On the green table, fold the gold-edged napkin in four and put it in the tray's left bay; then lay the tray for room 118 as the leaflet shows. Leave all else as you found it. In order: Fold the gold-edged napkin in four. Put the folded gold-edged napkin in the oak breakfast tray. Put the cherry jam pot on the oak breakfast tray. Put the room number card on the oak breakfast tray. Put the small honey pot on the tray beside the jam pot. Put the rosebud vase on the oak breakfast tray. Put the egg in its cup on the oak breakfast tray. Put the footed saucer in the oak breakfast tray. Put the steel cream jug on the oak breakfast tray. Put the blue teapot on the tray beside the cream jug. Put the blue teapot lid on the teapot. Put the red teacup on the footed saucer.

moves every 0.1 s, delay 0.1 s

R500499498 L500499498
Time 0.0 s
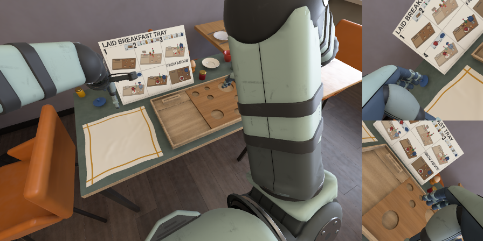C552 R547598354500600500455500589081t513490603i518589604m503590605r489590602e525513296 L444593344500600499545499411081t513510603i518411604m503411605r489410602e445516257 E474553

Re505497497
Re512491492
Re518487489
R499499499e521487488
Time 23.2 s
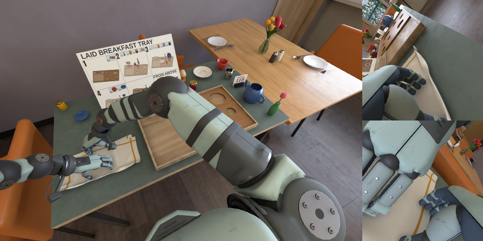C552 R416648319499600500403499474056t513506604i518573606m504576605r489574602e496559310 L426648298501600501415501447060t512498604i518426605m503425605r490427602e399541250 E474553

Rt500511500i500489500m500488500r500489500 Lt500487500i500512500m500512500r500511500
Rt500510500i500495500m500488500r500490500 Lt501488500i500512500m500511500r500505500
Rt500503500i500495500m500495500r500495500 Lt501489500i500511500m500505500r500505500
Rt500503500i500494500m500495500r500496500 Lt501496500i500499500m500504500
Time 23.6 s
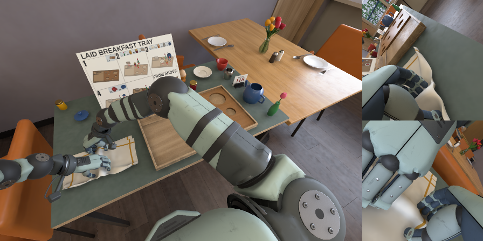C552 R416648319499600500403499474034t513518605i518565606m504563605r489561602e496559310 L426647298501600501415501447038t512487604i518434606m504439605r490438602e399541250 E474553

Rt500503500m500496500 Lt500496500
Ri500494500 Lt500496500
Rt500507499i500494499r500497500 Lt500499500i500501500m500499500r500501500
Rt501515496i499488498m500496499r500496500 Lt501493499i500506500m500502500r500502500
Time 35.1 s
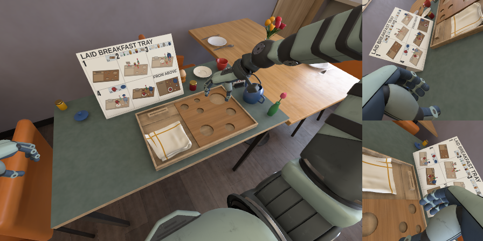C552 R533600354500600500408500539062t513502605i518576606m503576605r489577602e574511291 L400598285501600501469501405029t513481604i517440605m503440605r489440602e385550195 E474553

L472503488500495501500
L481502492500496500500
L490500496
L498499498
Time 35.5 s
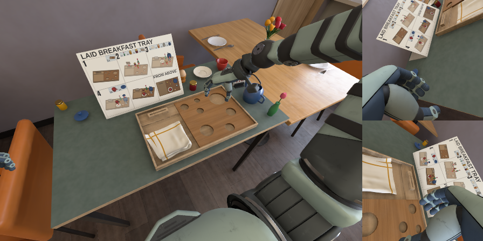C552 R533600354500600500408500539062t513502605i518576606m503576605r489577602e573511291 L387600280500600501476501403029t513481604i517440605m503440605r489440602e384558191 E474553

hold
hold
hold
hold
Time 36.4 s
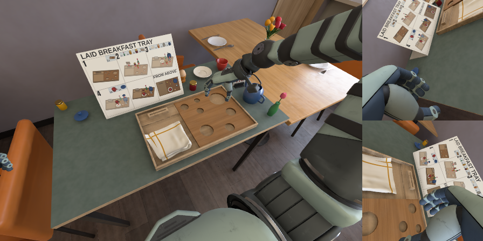C552 R534600354500600500408500539062t513502605i518576606m503576605r489577602e573511291 L386600280500600500477500403029t513481604i517440605m503440605r489440602e384558191 E474553

hold
B503500500
B513500500
B525500500
B537500500
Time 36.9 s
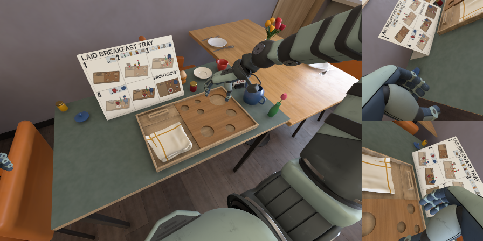C552 R533599355500600500408500539062t513502605i518576606m503576605r489577602e573511292 L386600280500600501477501403029t513481604i517440605m503440605r489440602e383558192 E474553

B545500500
B548500500
B546500500
B539500500
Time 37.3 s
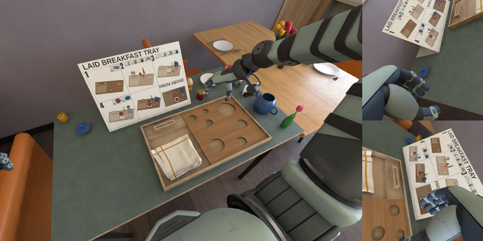C553 R534600354500600500408501539062t513502605i518576606m503576605r489577602e575511289 L386600280500600500477500403029t513481604i517440605m503440605r489440602e385557188 E474553

B530500500
B518500500
hold
hold
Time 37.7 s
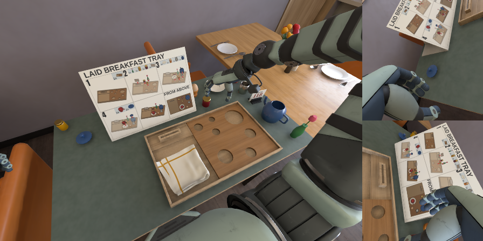C553 R534600353500600500408500539062t513502605i518576606m503576605r489577602e575511289 L387600279500600500477500403029t513481604i517440605m503440605r489440602e384558189 E474553

hold
hold
hold
hold
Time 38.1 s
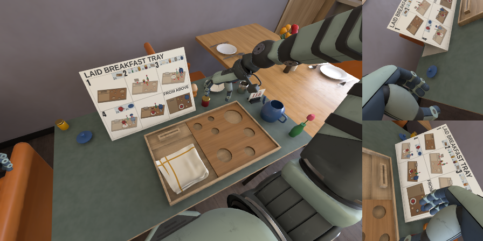C552 R533600354500600500408500539062t513502605i518576606m503576605r489577602e573511292 L386600280500600500477501403029t513481604i517440605m503440605r489440602e383558191 E474553

hold
hold
R501505506500497500500e494504512
R501513515500494500500e489510525
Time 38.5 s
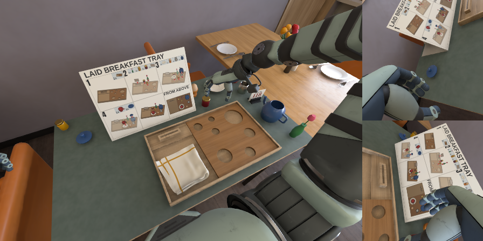C552 R533600355500600500408500538062t513502605i518576606m503576605r489577602e573511292 L386600280500600500477500403029t513481604i517440605m503440605r489440602e384558191 E474553

R500522526500491500500
R500528532500489500500
R501530535500488500500
R501530534501488500500
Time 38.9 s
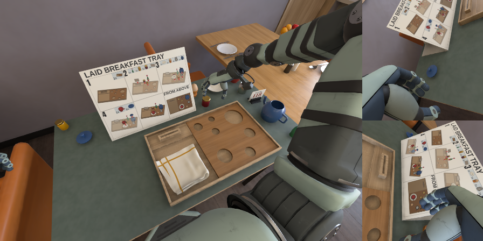C552 R533611366501600499403501524062t513502605i518576606m503576605r489577602e570519305 L386600280500600500477500403029t513481604i517440605m503440605r489440602e384558191 E474553

R500529534501488500500
R499528533501488500500
R500525530501489500500
R501521525501491501500
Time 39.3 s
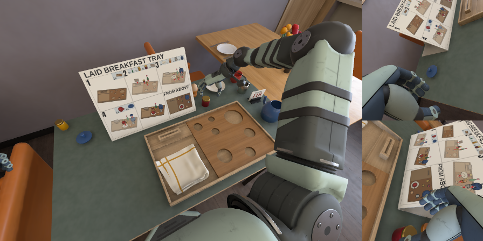C552 R532624381501600500400501506062t513502605i518576606m503576605r489577602e568538321 L386600279500600500477500403029t513481604i517440605m503440605r489440602e384558191 E474553

R501515518501494501500
R501510512500496500500
R500504505
R500501501501499500500
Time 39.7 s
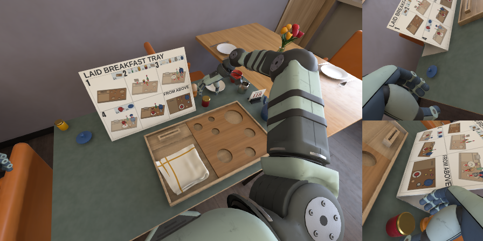C552 R532630389500600499400500497062t513502605i518576606m503576605r489577602e567554328 L387600279500600500477500403029t513481604i517440605m503440605r489440602e384558190 E474553

R500499499
hold
R500500499i500499500m501498500r500499500
R497508499t500504500i500496500m501496500r500496500
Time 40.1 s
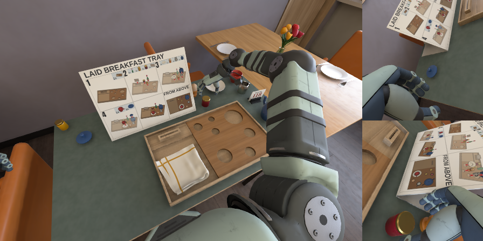C552 R532630389500600500400500496062t513502605i518576606m503576605r489577602e567555329 L387600279500600500477500403029t513481604i517440605m503440605r489440602e384558191 E474553

R495516500m500496500
R497521500t500504500
R499522499t500504500i500498500m500498500r500495500
R501518499t500500499i500499500r500499500
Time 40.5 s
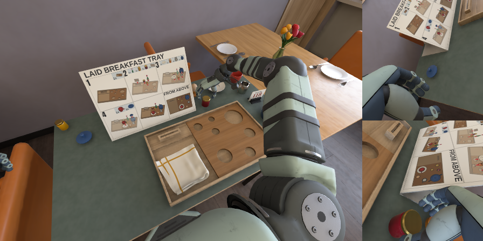C552 R531638389500600500400500496054t513506605i518573606m503572605r489573602e566559330 L387600279500600500477500403029t513481604i517440605m503440605r489440602e384558191 E474553

R501512499t500502500i500496500m500496500r500496500
R501506498t500504500i500496500m500495500r500495500
Rt500505500i500496500m500495500
Rt500505500i500495500m500495500r500495500
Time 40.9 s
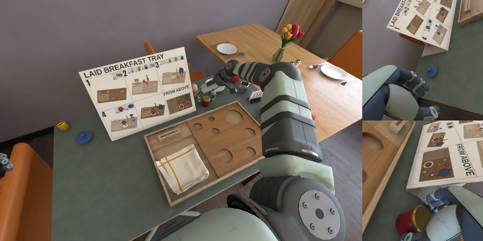C552 R531643389500600500400500496048t513508604i518569606m503569606r489569602e565564331 L387600279500600500477500403029t513481604i517440605m503440605r489440602e384558190 E474553

R500499499t500504500i500495500m500495500r500495500
Rt500504500i500495500m500494500r500495500
Rt500504500i500494500m500495500r500495500
Rt500499500i500494500m500494500r500494500
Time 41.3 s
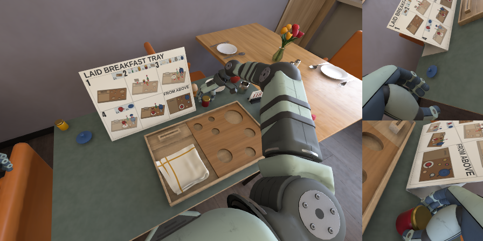C552 R531643389500600500400500496036t513514604i518563606m503561606r489562602e565564331 L387600279500600500477500403029t513481604i517440605m503440605r489440602e384558191 E474553

Ri500494500m500494500r500495500
Rt500506499i500497499m500499499r500495500
Rt501516498i500496499m500499499
R501498498t501524495i500493498m500498498
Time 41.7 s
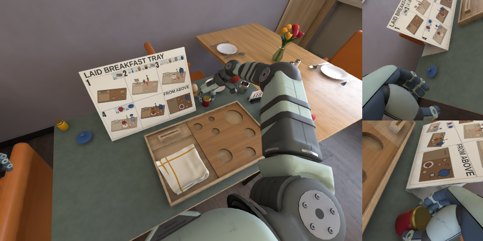C552 R531643389500600500400500496033t513512605i518558606m503558606r489556602e565564331 L387600279500600500477500403029t513481604i517440605m503440605r489440602e384558191 E474553

R502488496i500490497m500495498
R503477492i499486496m500491497r500499500
R509470479r500498500
R516469466
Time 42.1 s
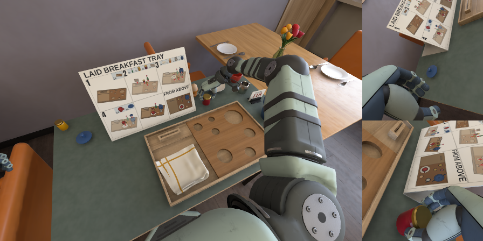C553 R532636387500600500400500496030t512517604i518560605m503560605r489554602e566558329 L387600279500600500477500403029t513481604i517440605m503440605r489440602e384558190 E474553

R521475458t502519495e515453477
R520484454499500500500
R507493454
R490499457
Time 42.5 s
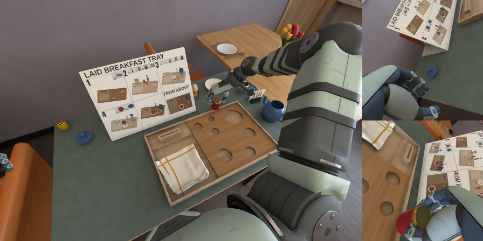C552 R540627369500600501400500497030t513517604i518559605m503559605r489552602e572538320 L386600279500600500477500403029t513481604i517440605m503440605r489440602e383558191 E474553

R475503466
R465506474
R466510480
R472514483
